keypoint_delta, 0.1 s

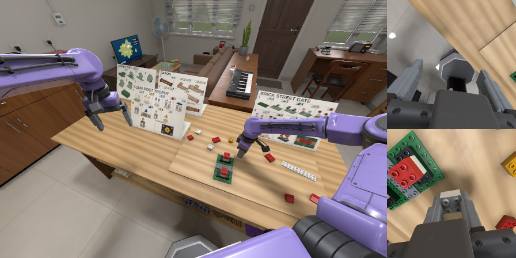R 264 594 410, 0 100 0, 64 0 77, 31. L -300 337 367, 0 100 0, 97 0 25, 94. Base. Camera 672, 0 70 71, 100 0 0

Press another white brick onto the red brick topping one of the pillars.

R449457497527500519479500478 L500500500 B500500500
